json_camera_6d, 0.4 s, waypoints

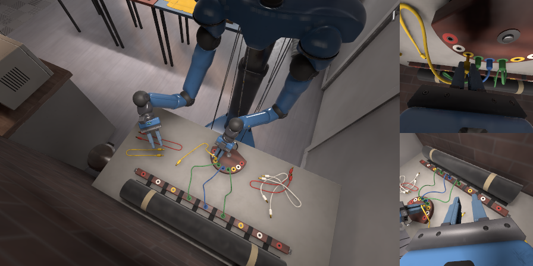R -205 54 873, 28 94 19, -94 31 -13, 27. L 98 139 1048, -41 82 40, 80 53 -26, 14. Base. Camera 1080, -1 -43 -90
{"right": {"position": [-0.205, 0.054, 0.873], "rotation": [0.182, 0.139, -0.973, -0.943, 0.306, -0.133], "gripper": 0.027}, "left": {"position": [0.098, 0.139, 1.048], "rotation": [0.428, -0.214, 0.878, 0.805, 0.532, -0.263], "gripper": 0.014}, "base": [0.000, 0.000, 0.000]}

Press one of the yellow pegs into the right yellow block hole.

{"right": {"position": [-0.205, 0.054, 0.873], "rotation": [0.182, 0.139, -0.973, -0.943, 0.306, -0.133], "gripper": 0.027}, "left": {"position": [0.099, 0.142, 1.056], "rotation": [0.428, -0.214, 0.878, 0.805, 0.532, -0.263], "gripper": 0.000}, "base": [0.000, 0.000, 0.000]}
